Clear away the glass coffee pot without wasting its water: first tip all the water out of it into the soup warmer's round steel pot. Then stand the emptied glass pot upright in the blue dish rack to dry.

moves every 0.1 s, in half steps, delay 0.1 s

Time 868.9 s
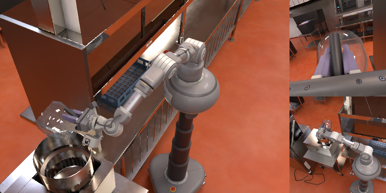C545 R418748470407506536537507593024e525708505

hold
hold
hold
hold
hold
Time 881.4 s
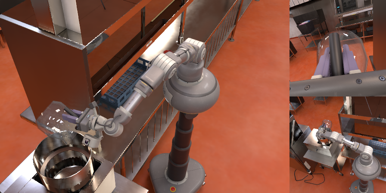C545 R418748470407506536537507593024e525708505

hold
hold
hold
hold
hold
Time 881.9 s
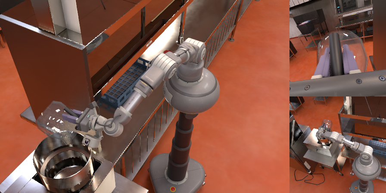C545 R418748470407506536537507593024e525708505

hold
hold
hold
hold
hold
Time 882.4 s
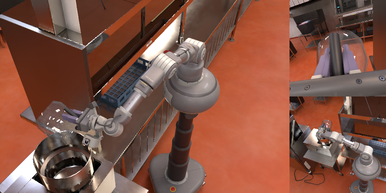C545 R418748470407506536537507593024e525708505

hold
hold
hold
hold
hold
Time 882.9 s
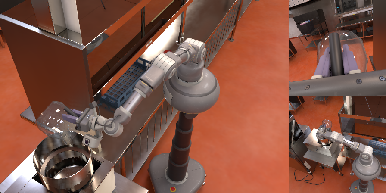C545 R418748470407506536537507593024e525708505

hold
R513498509498504496500
R529498516495508488500
R552496527489514475500
R572494538484520465500
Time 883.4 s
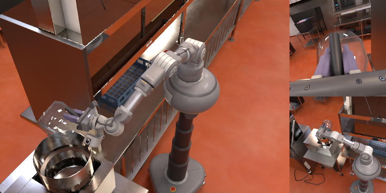C545 R420748471408510538539507592024e526707505

R587496549479524457500
R599496558475528450500
R606494565471530448500
R610492569469532448500
R610492573467534450500
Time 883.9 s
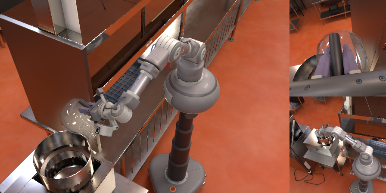C545 R435748480421540547553506584024e529690513

R610492577463534450500
R607492581461534452500
R605490587459534453500
R603488590457536457500
R600486594454538461500
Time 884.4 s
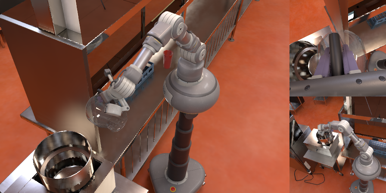C545 R458747496455577545574503568024e532672530

R596486598452540465500
R594484602452540467500
R588484606450540471500
R583482609449542475500
R579482611447544479500
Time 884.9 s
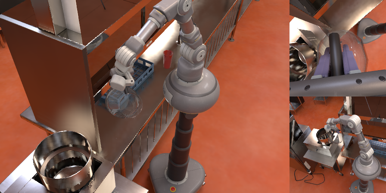C545 R475745514482595527588503548024e541657553

R573482613447546483500
R567482614447546487500
R561482616446546491500
R555482616448548495500
R551482615448548497500
